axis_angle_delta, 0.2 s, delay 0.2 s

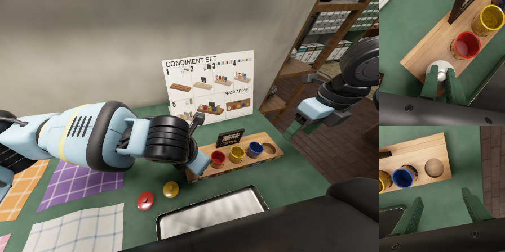R 375 -392 160, 0 -1 -100, 7 -100 1, 66. L 387 -82 95, 24 -36 -90, -83 -56 1, 14. Base. Head -12 48. Camera 207 -16 462, 65 -14 -74, -21 -98 0

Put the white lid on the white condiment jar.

right position: 0.0 0.0 0.0
left position: 0.0 0.0 -0.5; gripper: 3.4
base: 0.0 0.0 0.0
